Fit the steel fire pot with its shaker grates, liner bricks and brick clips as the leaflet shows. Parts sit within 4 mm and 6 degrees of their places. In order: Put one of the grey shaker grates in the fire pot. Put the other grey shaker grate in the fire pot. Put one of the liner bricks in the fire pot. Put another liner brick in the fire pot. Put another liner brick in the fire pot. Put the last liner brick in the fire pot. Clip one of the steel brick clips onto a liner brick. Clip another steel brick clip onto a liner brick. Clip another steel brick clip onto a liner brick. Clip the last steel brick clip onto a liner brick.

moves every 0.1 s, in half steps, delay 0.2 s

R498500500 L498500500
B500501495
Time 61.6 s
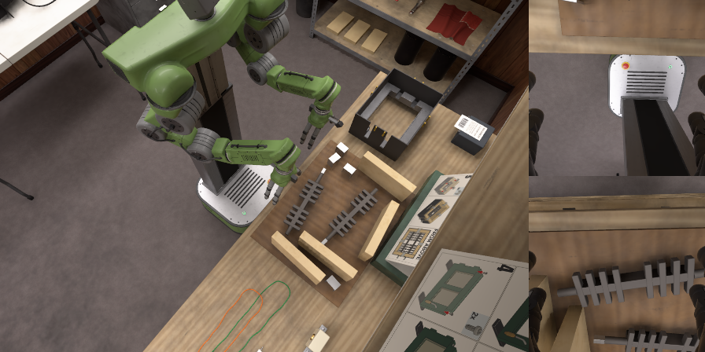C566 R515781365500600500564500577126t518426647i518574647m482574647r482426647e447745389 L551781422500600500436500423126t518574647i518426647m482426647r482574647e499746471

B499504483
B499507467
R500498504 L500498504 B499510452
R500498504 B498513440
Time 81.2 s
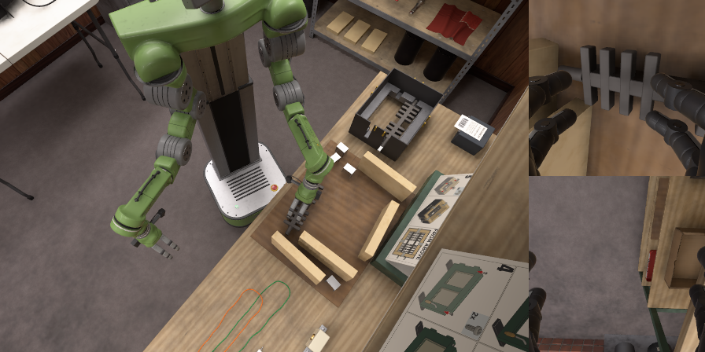C566 R403784316500600500581500442126t518426647i518574647m482574647r482426647e422747387 L531803347478591465549542577063t518535647i518455647m482456646r482534646e522750443

hold
L502504504t500501500i500503500m500503500r500502500
L502510504498500500500i500505500m500505500
L502518504m500505500r500501500
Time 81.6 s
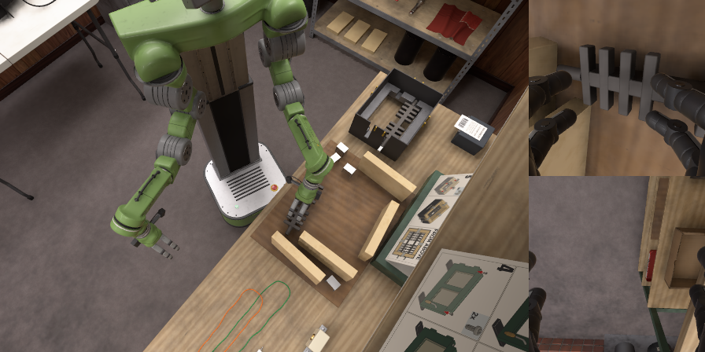C566 R403784316500600500581500442126t518426647i518574647m482574647r482426647e422747387 L531803347478591465548541577063t518535647i518455647m482456646r482534646e522750443

L502524504t500501500i500505500m500505500
L500528502t500500499i500501500m500501500r500499500
L500528500t500501500i500504500m500503500r500501500
L498520500
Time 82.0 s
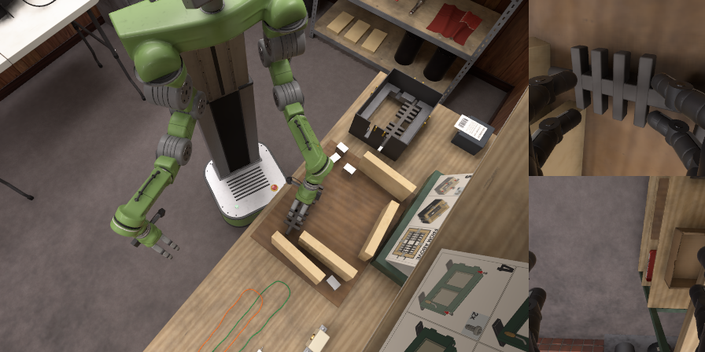C566 R403784316500600500581500442126t518426647i518574647m482574647r482426647e422747387 L531807347478591464548542577059t518535647i518460647m482461646r482536646e522752443

L498512500
L498508498
L498508498
L496506498r500499500
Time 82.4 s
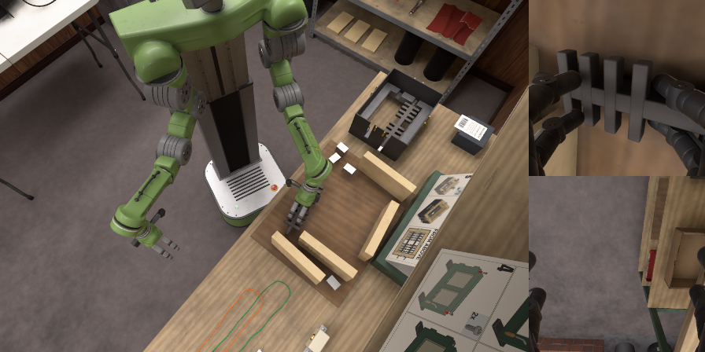C566 R403784316500600500581500442126t518426647i518574647m482574647r482426647e422747387 L531812347478591464548542577057t518536647i518464647m482463647r482536646e522753443

L496504498
Lr500499500
Lr500501500
L500502502t500499500r500501500
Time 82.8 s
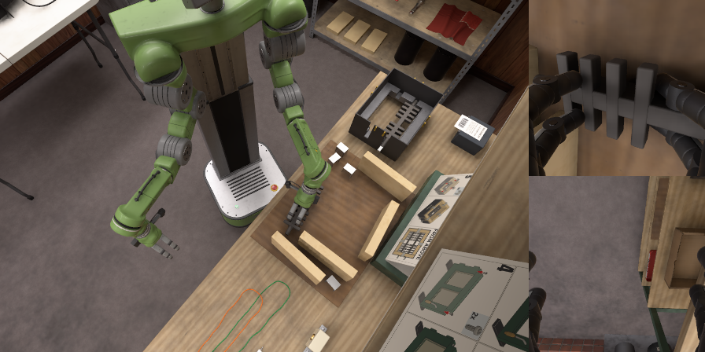C566 R403784316500600500581500442126t518426647i518574647m482574647r482426647e422747387 L530813346478591464548542577057t518537647i518464647m482464646r482536646e522754442

hold
hold
L500504502
L500506502
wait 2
Lr500495500
hold
Lr500495500
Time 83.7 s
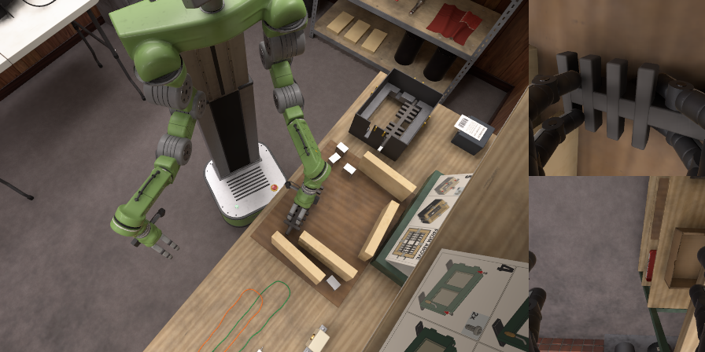C566 R403784316500600499581500442126t518426647i518574647m482574647r482426647e422747387 L530813346478591464548542577056t518536646i518463647m482463646r482536646e522754442

Lt500499500i500502500m500502500r500499500
Lt500490498i500515497m500515497r500487497
Lt500481496i500528493m500527493r500474493
Lt500476493i500536488m500535489r500467488
L500504502502500500500i500534489r500469489
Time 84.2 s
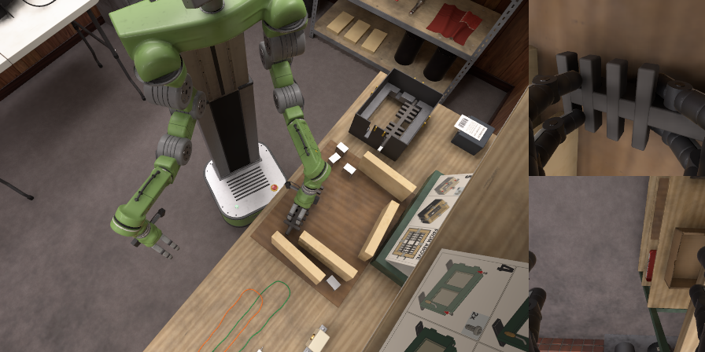C566 R403784316500600500581500442126t518426647i518574647m482574647r482426647e422747387 L530813346478591464548542577053t518534646i518465646m482465646r482531646e522754442

Li500533490m500532491
Lt500477493i500527493m500527493r500469489
hold
hold
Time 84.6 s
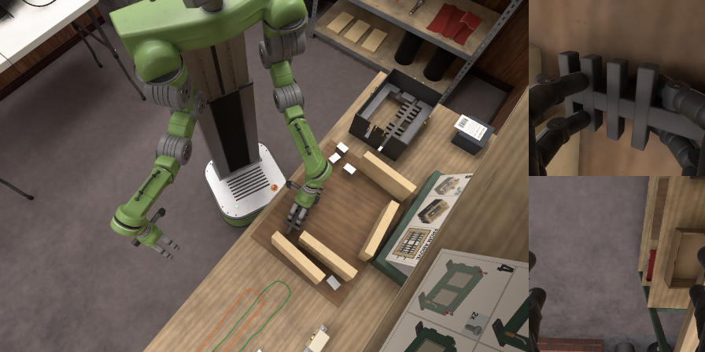C566 R403784317500600499581500442126t518426647i518574647m482574647r482426647e422747387 L530813346476589462547545576047t518533646i518470644m482469644r482529646e522754442

L500484502
L504460502
L514426500506498496500
R498496506500500500500 L526392502504494496500i500529491m500529491e508474486
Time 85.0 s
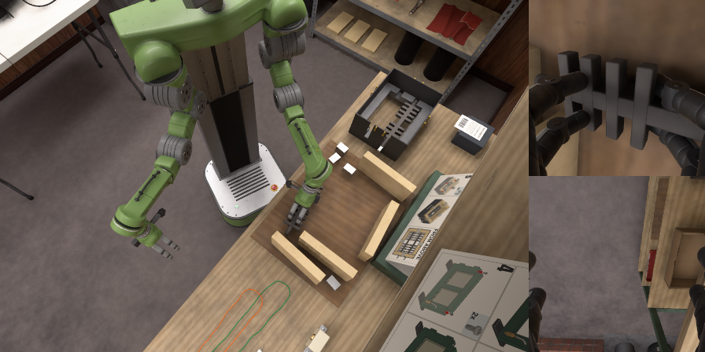C566 R403784316500600500581500442126t518426647i518574647m482574647r482426647e422747387 L530813346476590463547544576047t518532646i518469645m482469645r482529646e522754443

L534370510504494496500
L540372511504494496500
L548396509504492494500
R500500502 L560430511504488496500
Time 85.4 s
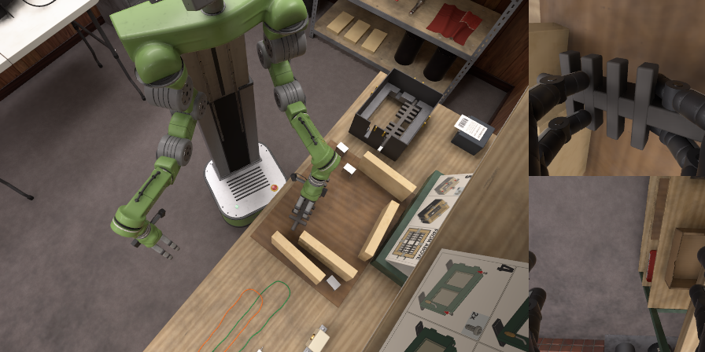C566 R403784316500600500581500442126t518426647i518574647m482574647r482426647e422747387 L536794347477590462544545578046t518532646i518470646m482470646r482529646e522750443

L580452515504482496500
L596464523504478496500
L604472531504474496500
L602474535504472496500
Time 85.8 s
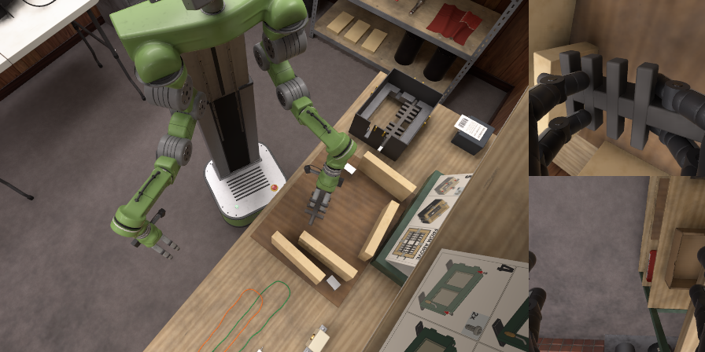C566 R403784316500600500581500442126t518426647i518574647m482574647r482426647e422747387 L550783349482590459536545582046t518532646i518470646m482470646r482529646e525745441

L601474539506466496500
L599474541506462496500
L597474545506456496500
L595474549504452498500
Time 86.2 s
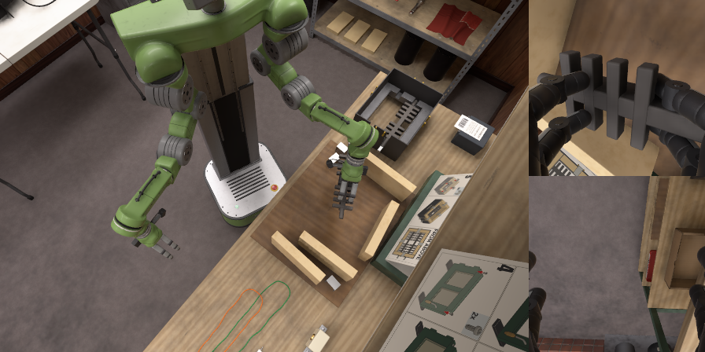C566 R403784316500600500581500442126t518426647i518574647m482574647r482426647e422747387 L573780356491589456516545588046t518532646i518470646m482470646r482529646e530743441

L589474553504446498500
L587474555506440498500
L581474557506436498500
L573474559506436498500
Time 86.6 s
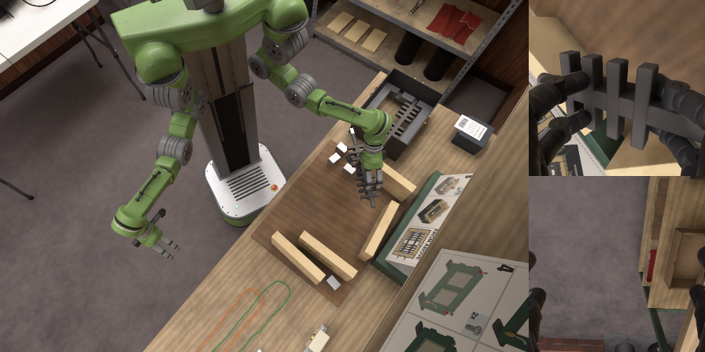C566 R403784316500600500581500442126t518426647i518574647m482574647r482426647e422747387 L595778365508589455482545587046t518532646i518470646m482470646r482529646e533743442

L563474559504436500500
L559474557504436500500
L553474559504434500500
L549474559504434500500
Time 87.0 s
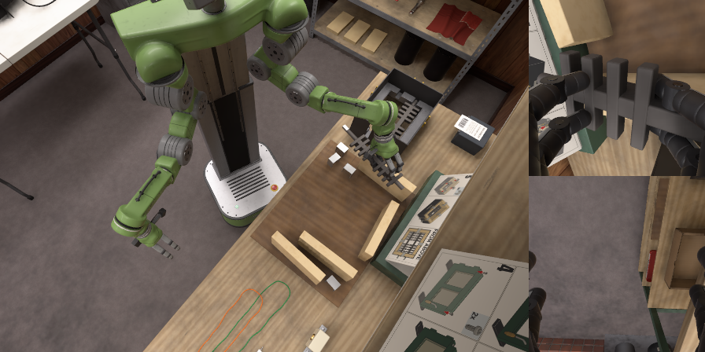C566 R403784316500600500581500442126t518426647i518574647m482574647r482426647e422747387 L611776378527589464444545570046t518532646i518470646m482470646r482529646e534743444

L547474563504436502500
L545474565504436502500
L541474569502434502500
L537478573502436502500
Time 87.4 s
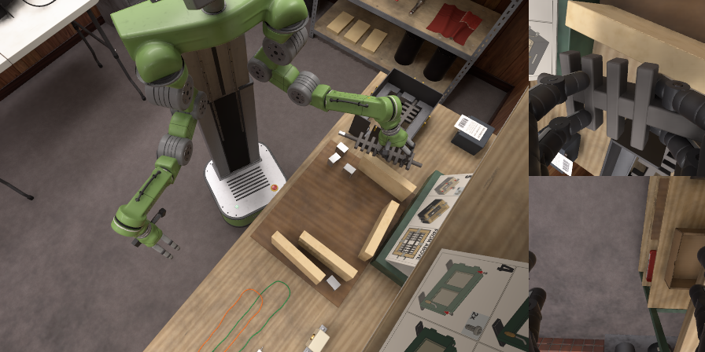C566 R403784316500600500581500442126t518426647i518574647m482574647r482426647e422747387 L624774391542589481419546536046t518532646i518470646m482470646r482529646e536742444

L535480580502436502500
L535484588502436504500
L531484596500438504500
L527484600500442504500
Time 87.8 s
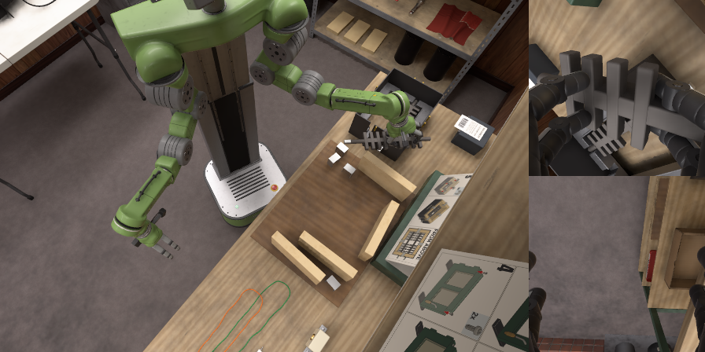C566 R403784316500600500581500442126t518426647i518574647m482574647r482426647e422747387 L633773408547588503412547494046t518532646i518470646m482470646r482529646e539740443

L521484604500448504500
L515484606500454504500
L509484606498460502500
L503486606498464502500
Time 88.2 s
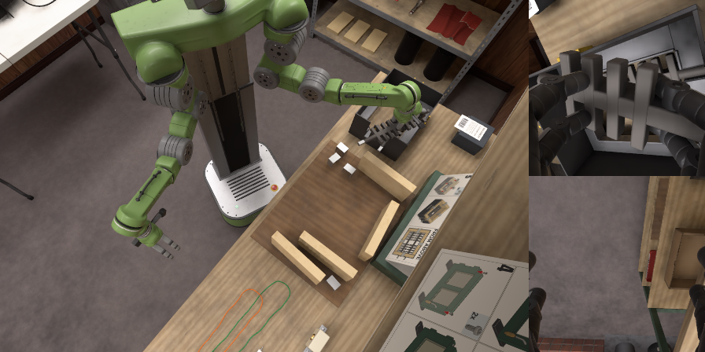C566 R403784316500600500581500442126t518426647i518574647m482574647r482426647e422747387 L640773430541588522422547459046t518532646i518470646m482470646r482529646e544738444

L499488606498470504500
L495490604498474504500
L491500596496476504500
L489512584496480504500
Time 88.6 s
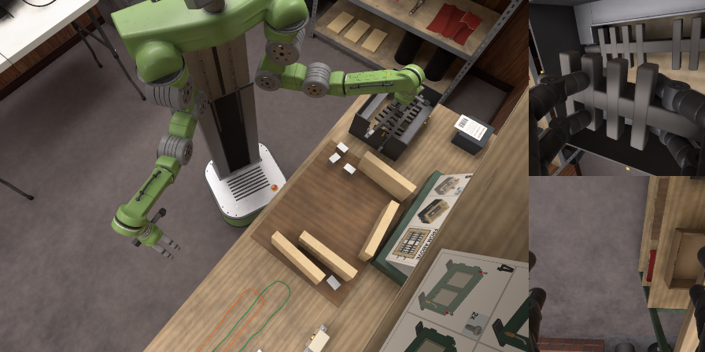C566 R403784317500600500581500442126t518426647i518574647m482574647r482426647e422747387 L642773453535588533435548440046t518532646i518470646m482470646r482529646e547737449

L491518558496488504500
L492516530
L492504510496498502500
hold
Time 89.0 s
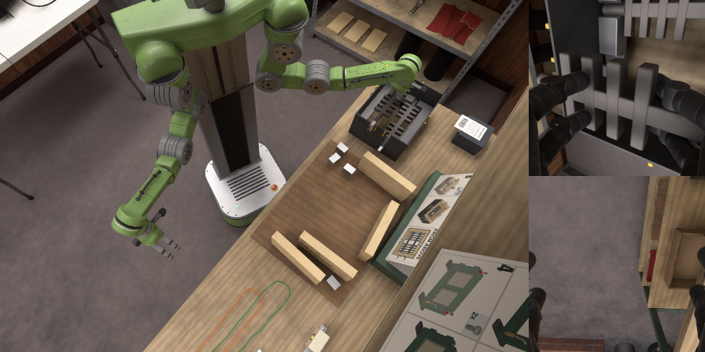C566 R403783317500600500581500442126t518426647i518574647m482574647r482426647e422747387 L642778469531588536443548433046t518532646i518470646m482470646r482529646e547739453

hold
L492486498494500506500
L494488500492500506500
Le520538500
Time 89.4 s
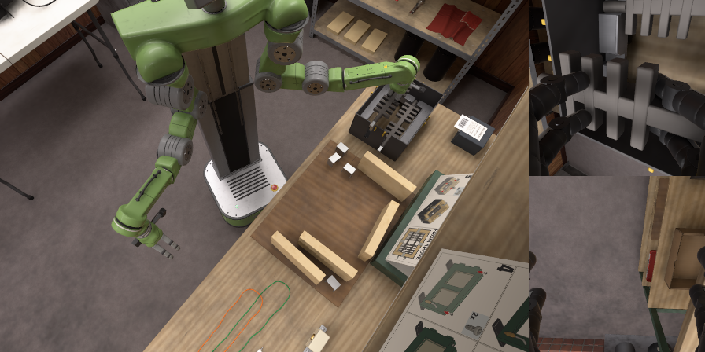C566 R403784316500600500581500442126t518426647i518574647m482574647r482426647e422747387 L642780470531588537444548433046t518532646i518470646m482470646r482529646e546740454

Le516538500
L492486498494500506500
Le516538500
hold
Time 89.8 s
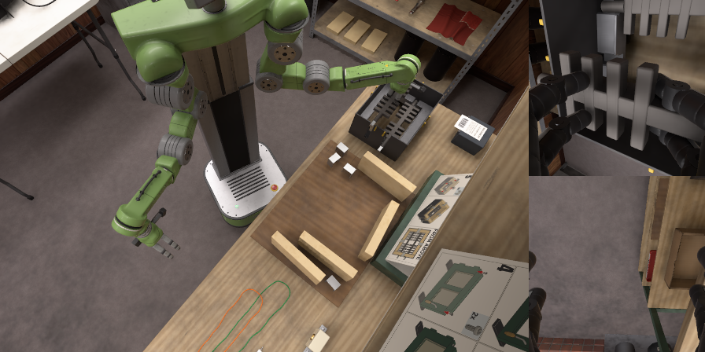C566 R403783317500600500581500442126t518426647i518574647m482574647r482426647e422747387 L642780470530588536443547432046t518532646i518470646m482470646r482529646e547740454

hold
L492492498492500500500
L488498498
L488508498
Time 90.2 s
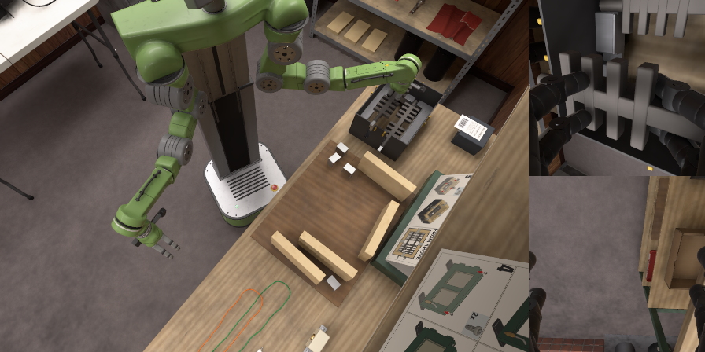C566 R403784316500600500581500442126t518426647i518574647m482574647r482426647e422747387 L641780470529589536443546432046t518532646i518470646m482470646r482529646e547739454

L492514498494500502500
L494526498
L494534500
L494548500
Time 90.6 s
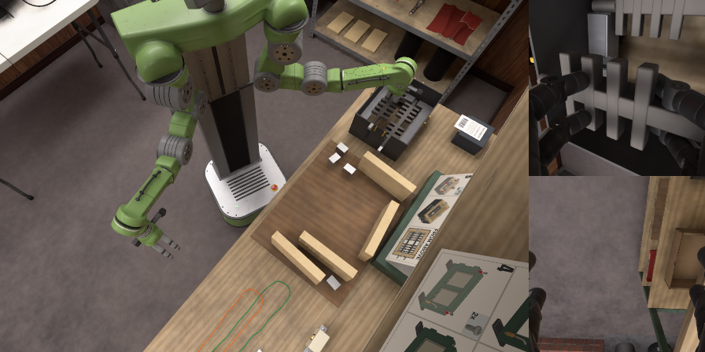C566 R403784317500600500581500442126t518426647i518574647m482574647r482426647e422747387 L641785470531589535444546432046t518532646i518470646m482470646r482529646e545741454

L494556500
L492550498
L492534498
L494520498
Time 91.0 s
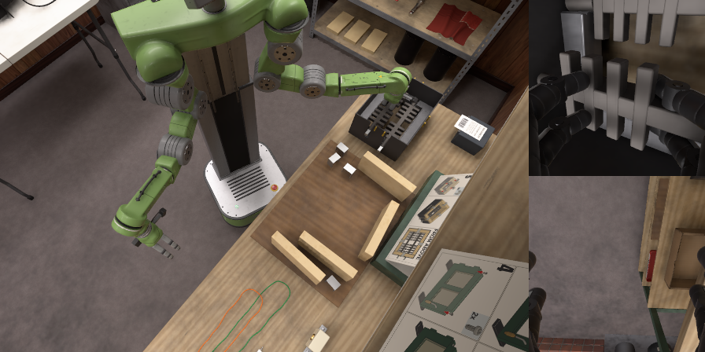C566 R403784317500600500581500442126t518426647i518574647m482574647r482426647e422747387 L641798470531589535443546432046t518532646i518470646m482470646r482529646e544746454

L494516500
L494512500
L494512500
L494510498
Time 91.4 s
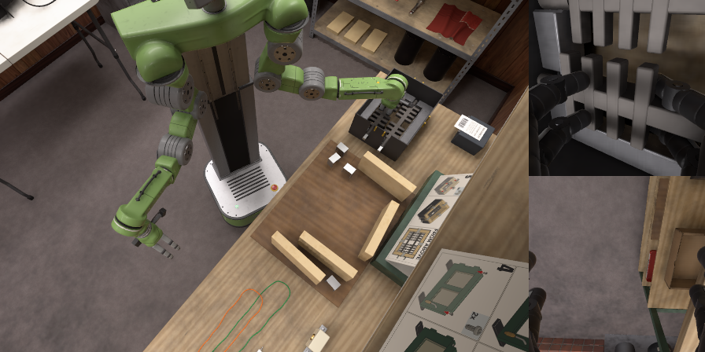C566 R403784317500600500581500442126t518426647i518574647m482574647r482426647e422747387 L641806470531589535444546432046t518532646i518470646m482470646r482529646e544749454

L494508498
L494498498
Le498530500
Le500530500
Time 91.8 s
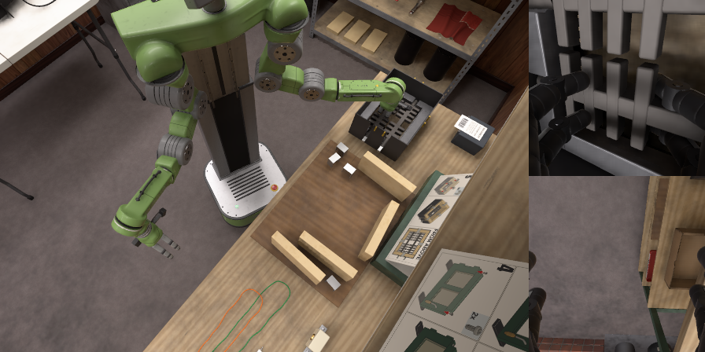C566 R403784317500600500581500442126t518426647i518574647m482574647r482426647e422747387 L641810470531588535444547432046t518532646i518470646m482470646r482529646e544750454

L494496500
Le500520500
Le500520500
hold
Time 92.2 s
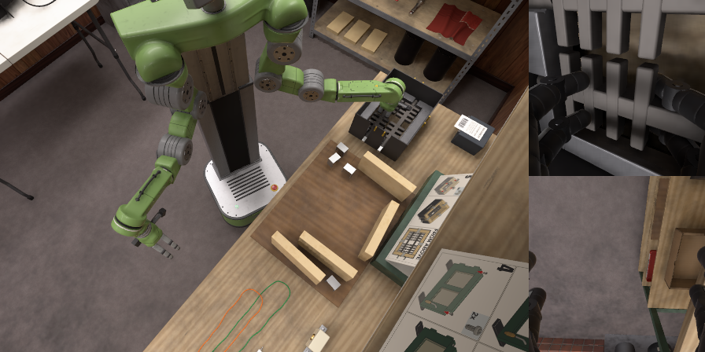C566 R403784317500600500581500442126t518426647i518574647m482574647r482426647e422747387 L641810470532588535444547432046t518532646i518470646m482470646r482529646e544751454

hold
Lt500502500i500504499m500505499r500495499
Lt500504500i500487501m500487501r500509500
Lt500505500r500509500
Li500487501m500487501r500509500
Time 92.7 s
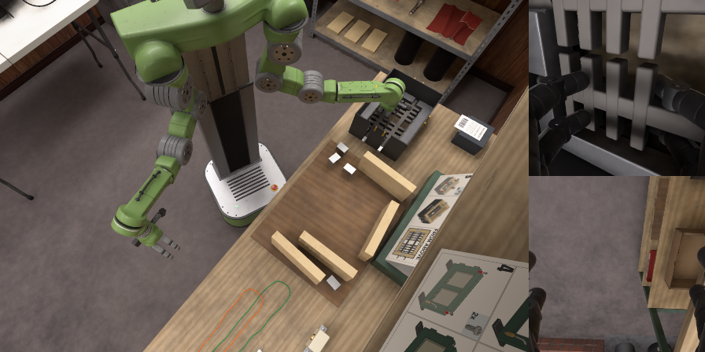C566 R403784317500600500581500442126t518426647i518574647m482574647r482426647e422747387 L641810470532588535444547432047t518533646i518470646m482469646r482529646e544753454

Lt500500499i500491499m500490499r500506499
Lt500496499i500497499m500497499r500503499
Lt500493499i500501499m500501499r500500499
hold
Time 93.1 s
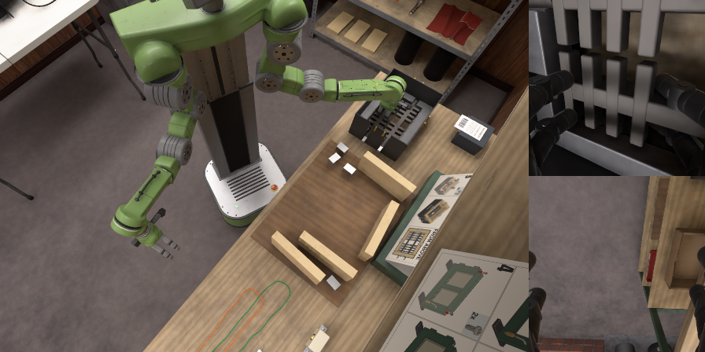C566 R403784316500600500581500442126t518426647i518574647m482574647r482426647e422747387 L640809469530590533443545431065t518537646i518456647m482456647r482537647e545753454

hold
Lt500500501r500498501
Lt500500501r500497502
Lt500499501r500496502
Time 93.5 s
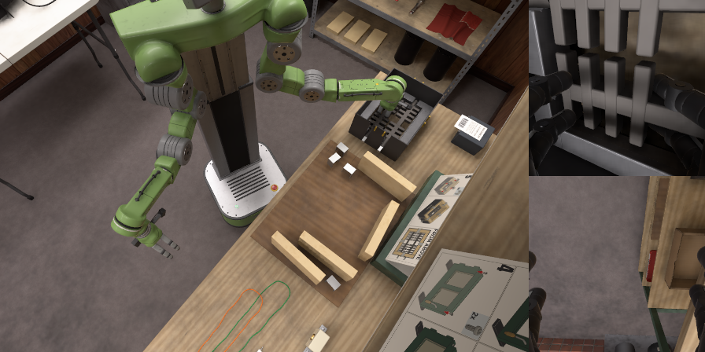C566 R403784316500600500581500442126t518426647i518574647m482574647r482426647e422747387 L640810469530590532443544431061t518534646i518456646m482456646r482534646e545753454

L498498502r500497501
L502506502500500502500t499497500r500500499
L502494500496500508500t499497499r500502498
L500496500494500508500
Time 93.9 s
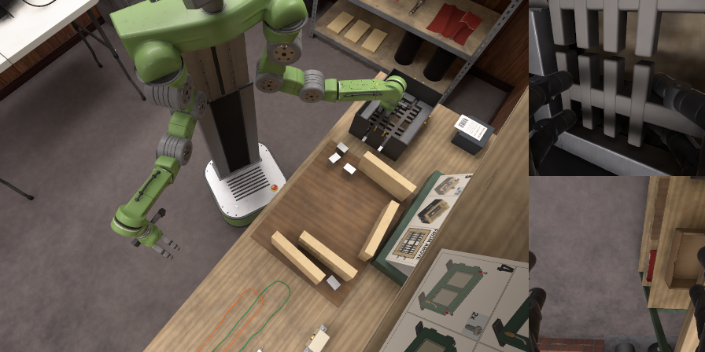C566 R403784316500600500581500442126t518426647i518574647m482574647r482426647e422747387 L640810469529590532443544430061t519534647i518457646m482456646r482532648e545753454

L498496498494500504500t500500498
L494480496496500502500
Lt501501498
L498472500t502501499
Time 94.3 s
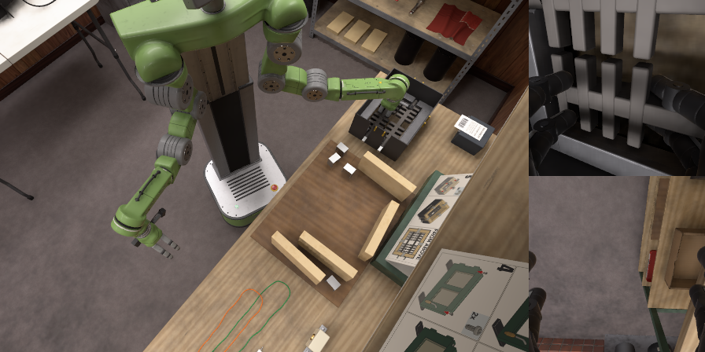C566 R403784316500600500581500442126t518426647i518574647m482574647r482426647e422747387 L640810469525592530441539429060t518533646i518457646m482456646r482534646e547751454

L498458500t501501501
L498436488t500501503m500500501r500500501
L494426472498500502500i500499501
L487424448496500504500e506476486
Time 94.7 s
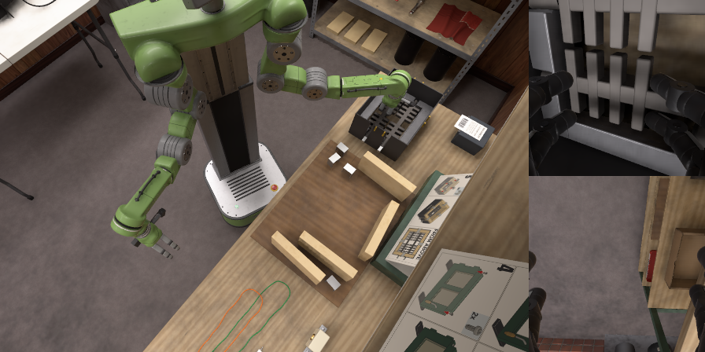C566 R403784316500600500581500442126t518426647i518574647m482574647r482426647e422747387 L640803468525592529441538429061t519534644i518457646m482456646r482534646e547749454

L481428428496502506500e508482480
L479432416494502506500e512484476
L479438412492502508500e514480474
L479440412490502508500e520476474
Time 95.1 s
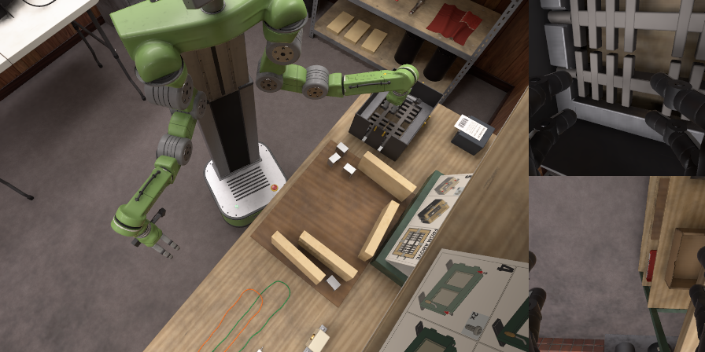C566 R403784317500600500581500442126t518426647i518574647m482574647r482426647e422747387 L637788458524593527440536429063t519534647i518455647m482456647r482534647e548744452

L481442410490502510500e524474472
L479460408488502512500e526476470
L479480404486504514500
L477494400484504514500
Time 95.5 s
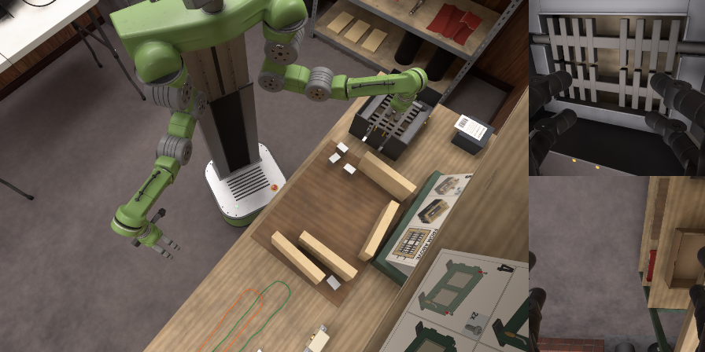C566 R403784316500600500581500442126t518426647i518574647m482574647r482426647e422747387 L633775438519596521437529428063t519534647i518455647m482456647r482534647e551740446

L477502396484504514500
L475506396484504512500
L475508394486504512500
L475510394488504510500
